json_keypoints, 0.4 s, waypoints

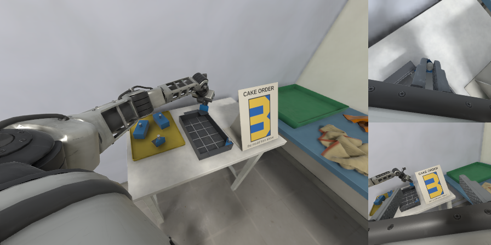R 329 -321 432, 80 60 -7, 60 -80 2, 110. L 698 292 123, 57 5 -82, 8 -100 0, 13. Head 34 42. Camera 109 47 523, 62 42 -67, 56 -83 0
{"right": {"points": [233.6, -393.0, 440.8, 290.0, -269.0, 431.1, 368.4, -372.7, 433.7]}, "left": {"points": [629.5, 286.9, 221.4, 699.2, 275.8, 123.0, 696.6, 308.8, 123.0]}, "head": [0.593, 0.734]}

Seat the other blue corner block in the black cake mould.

{"right": {"points": [233.5, -393.1, 440.8, 289.8, -269.1, 431.1, 368.3, -372.8, 433.7]}, "left": {"points": [630.8, 287.0, 184.8, 699.8, 282.3, 86.3, 698.2, 302.6, 86.2]}, "head": [0.590, 0.734]}
